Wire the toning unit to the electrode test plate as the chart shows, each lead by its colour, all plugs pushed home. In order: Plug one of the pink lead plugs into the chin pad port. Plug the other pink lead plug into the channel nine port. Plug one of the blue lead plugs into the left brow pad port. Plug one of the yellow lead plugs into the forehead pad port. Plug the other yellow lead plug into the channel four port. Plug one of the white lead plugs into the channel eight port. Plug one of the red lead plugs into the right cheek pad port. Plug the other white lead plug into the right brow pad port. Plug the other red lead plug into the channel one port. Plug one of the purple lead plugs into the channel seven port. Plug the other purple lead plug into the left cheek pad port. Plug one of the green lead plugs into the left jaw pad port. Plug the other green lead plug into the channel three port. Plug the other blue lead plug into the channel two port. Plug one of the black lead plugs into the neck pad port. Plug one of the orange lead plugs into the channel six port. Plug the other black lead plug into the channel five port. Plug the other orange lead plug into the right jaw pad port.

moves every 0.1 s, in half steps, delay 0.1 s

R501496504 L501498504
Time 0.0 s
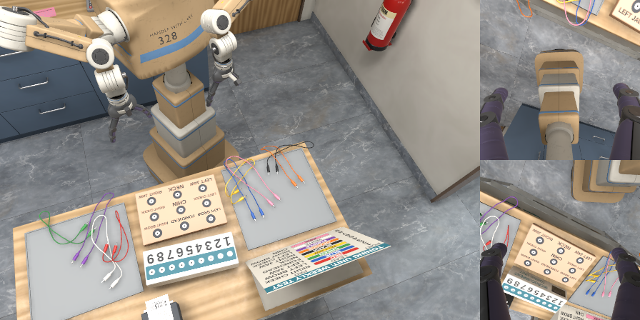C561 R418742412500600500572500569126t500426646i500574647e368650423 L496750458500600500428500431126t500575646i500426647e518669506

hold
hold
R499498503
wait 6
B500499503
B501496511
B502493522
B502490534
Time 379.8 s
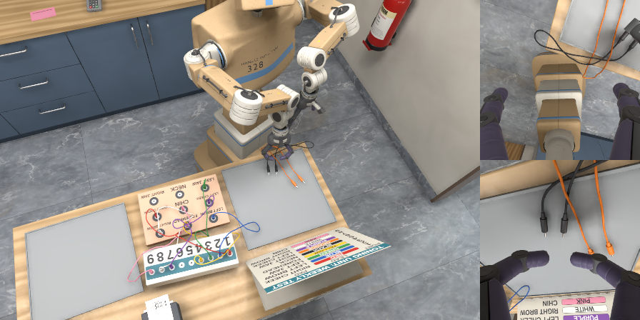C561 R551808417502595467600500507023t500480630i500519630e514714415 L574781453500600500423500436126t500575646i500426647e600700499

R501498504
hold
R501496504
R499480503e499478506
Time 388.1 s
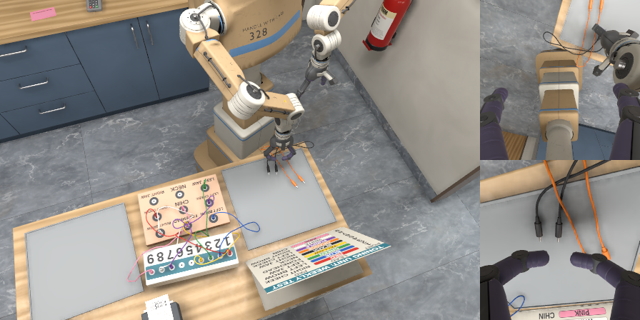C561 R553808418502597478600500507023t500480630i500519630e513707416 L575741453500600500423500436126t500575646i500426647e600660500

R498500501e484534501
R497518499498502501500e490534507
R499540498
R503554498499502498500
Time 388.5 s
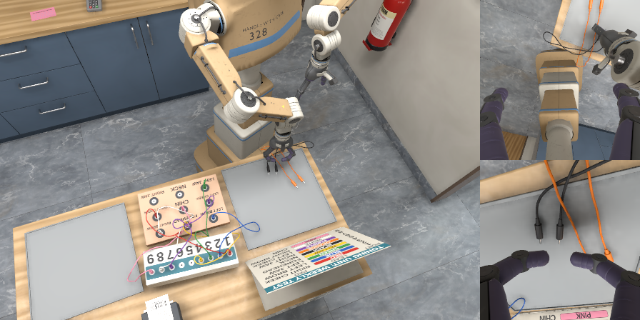C561 R553811417501597478600500506023t500480630i500519630e510714416 L574741453500600500423500436126t500575646i500426647e600660500

R503560498499502498500
R507552500
R517536503
R519524504
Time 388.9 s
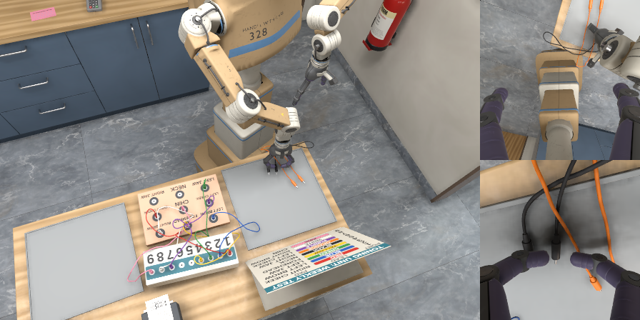C561 R554824416501597477600501505023t500480630i500519630e512721421 L575741453500600500423500436126t500575646i500426647e600660500

R519514504t500505500i500497500
R512506504t500506500i500495500
Ri500497502
Rt500503500i500498502
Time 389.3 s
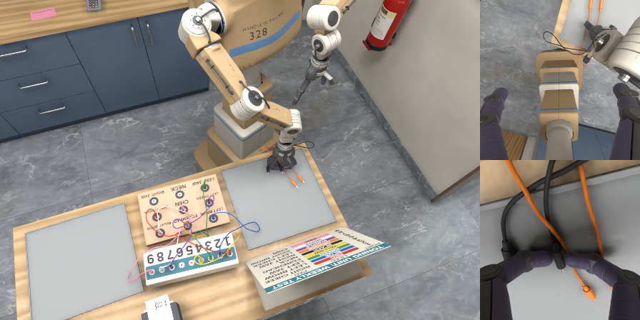C561 R558827416501597477600500505012t500485630i500514628e515724426 L575741453500600500423500436126t500575646i500426647e600660500

R498500504t500502500i500497502
Rt500498500i500502502
Rt500503498i500494498
Rt500509495i500486493
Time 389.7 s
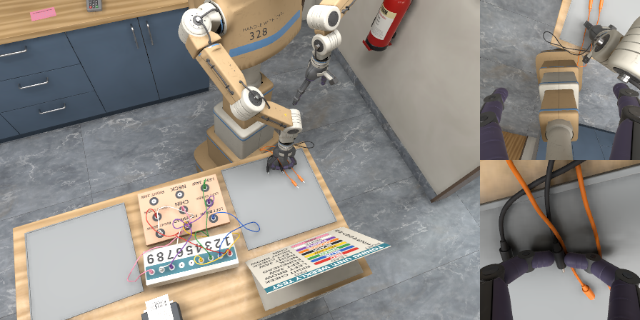C561 R558827416501597477600500505011t500485630i500512629e515724426 L575741453500600500423500436126t500575646i500426647e600660500

Rt500514491i500480488
hold
Rt500512493
Ri500481489
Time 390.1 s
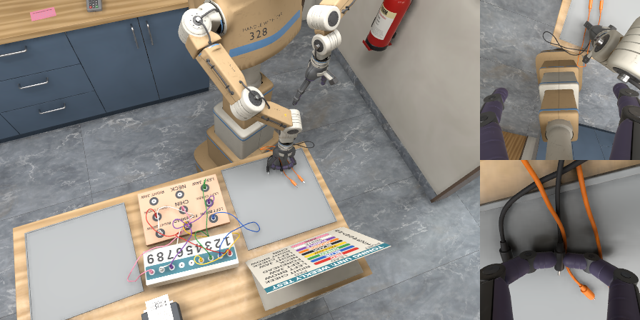C561 R558827417501597477600500505006t500489628i500511628e515724426 L575741453500600500423500436126t500575646i500426647e600660500

hold
Rt500512493i500480488
R497496502
R497492502
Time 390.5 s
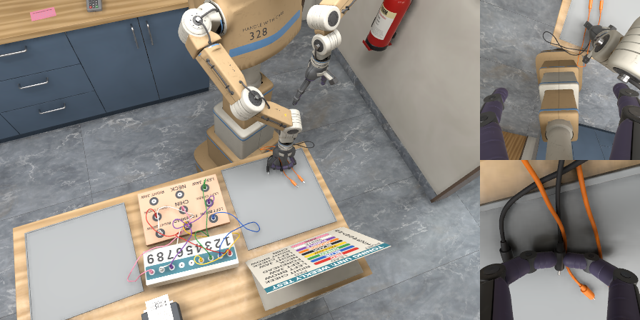C561 R558827417501597477600500505006t500489628i500511629e515724426 L575741453500600500423500436126t500575646i500426647e600660500

R496488501
R494484499500502500500t500511494i500483490
R493482497t500507497i500488494
R492482496t500506497i500490495
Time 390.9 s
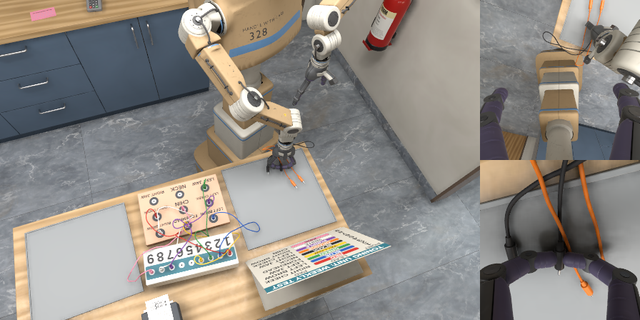C561 R557825416501597477600500505005t500489629i500511630e515723425 L575741453500600500423500436126t500575646i500426647e600660500

R491484494
R491488494t500506497
R490490492
R490490492
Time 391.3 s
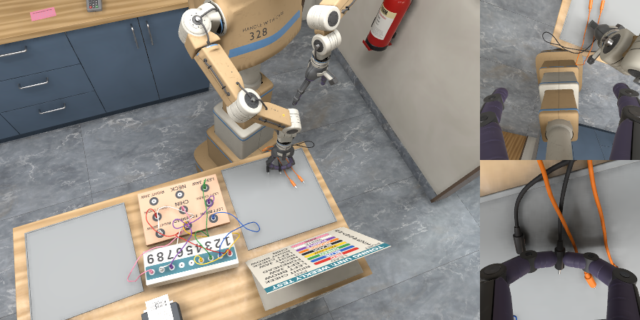C561 R556822414501597477600500505006t500489629i500511630e513721422 L575741453500600500423500436126t500575646i500426647e600660500

R495492496
R497496499
hold
hold
R494494502
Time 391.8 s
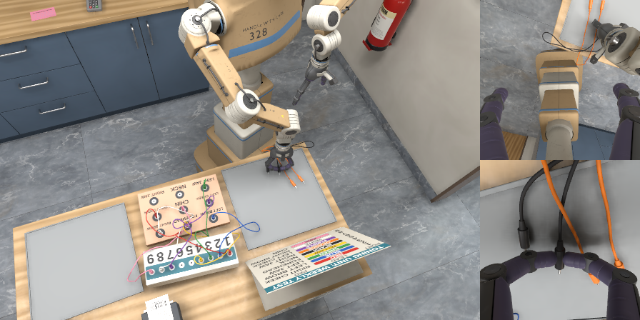C561 R555822413501597477600500505006t500489629i500511630e511721421 L575741453500600500423500436126t500575646i500426647e600660500

R483492497
R458490488
R431490479e446486459
R407490469e426480451
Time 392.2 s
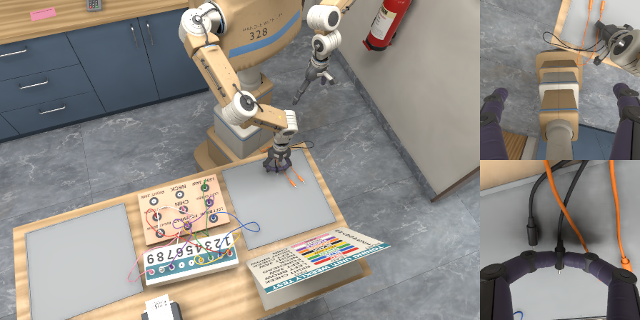C561 R550821411501597477600500505006t500489629i500511630e507720417 L575741453500600500423500436126t500575646i500426647e600660500

R397490466t500507496i500488493
R410488471t500509495i500486492
R431482479501498502500
R462462490499496503500t500509494i500485491
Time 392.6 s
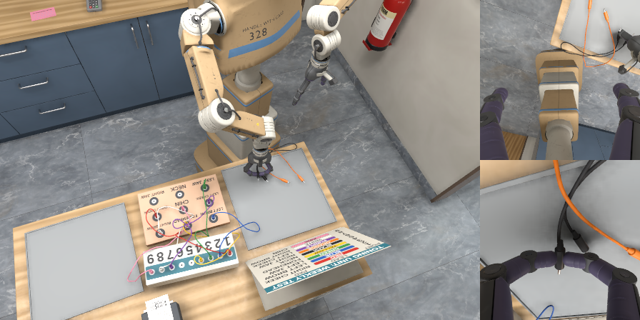C561 R530819404502597477600499505005t500489629i500511630e489716408 L574741453500600500423500436126t500575646i500426647e600660500

R489438498499490506500t500506496i500489494
R501416502500468514500
R502398503500446522500t500508495i500487492e520430487
R502384503501434526500t500509494i500485490e534400489
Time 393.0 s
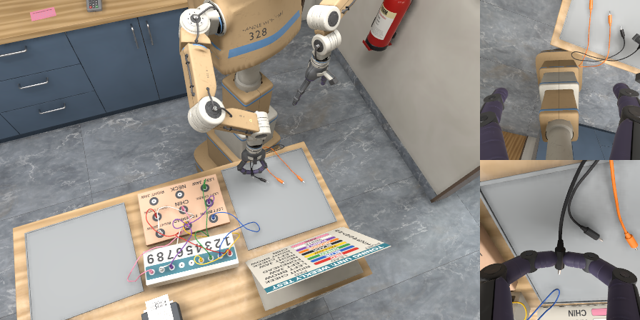C561 R525807403500597477599504517006t500489629i500511630e484708404 L575741453500600500423500436126t500575646i500426647e600660500

R496380501500428529500t500511493i500483489e537382494
R472384495500426532500t500512492i500481487e513380501
R446396488498426533500t500513491i500479485e489394505
R416432480498428533500e454432500
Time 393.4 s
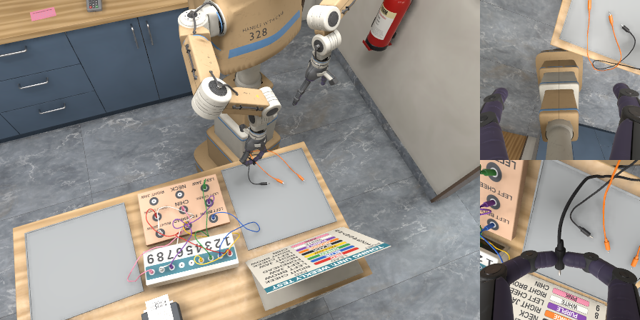C561 R523783402494597475574521564005t500489629i500511630e488685402 L575741453500600500423500436126t500575646i500426647e600660500

R394462472498426533500i500478485e426466494
R385484469496426534500e419490494
R385494469492428534500e418502497
R387498473489430534500e420512503
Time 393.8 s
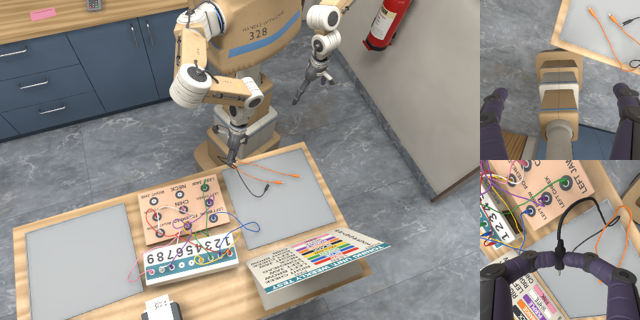C561 R501773396488594467523535591005t500489629i500511630e472675402 L574741453500600500423500436126t500575646i500426647e600660500

R386496474486432536500
R383498473482432541500
R388500474478438542500
R412508480479450536500
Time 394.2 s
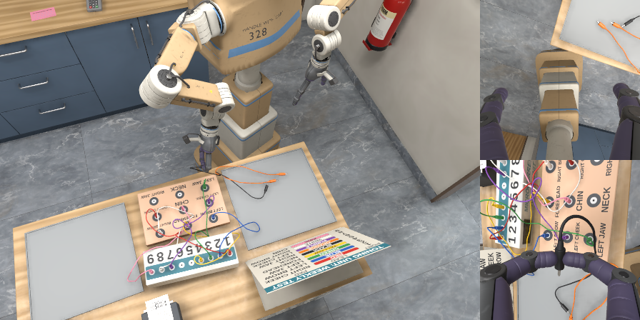C561 R475773389484586451465541584005t500489629i500510630e452679404 L575741453500600500423500436126t500575646i500426647e600660500

R438516487481464530500
R452518489482472527500
R456520491482474524500e438542530
R466524496483478521500e423552543
